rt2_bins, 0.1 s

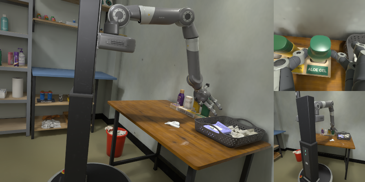R 783 77 858, 64 25 -72, 36 -93 -1, 57, tips 0 -42 175, 30 95 176, 0 39 178, -30 95 177. Base. Camera -46 -1096 1162, 23 95 -19, 97 -21 13

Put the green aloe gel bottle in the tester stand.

0 128 128 128 128 128 128 184 128 119 130 128 128 128 128 141 132 128 128 128 128 128 128
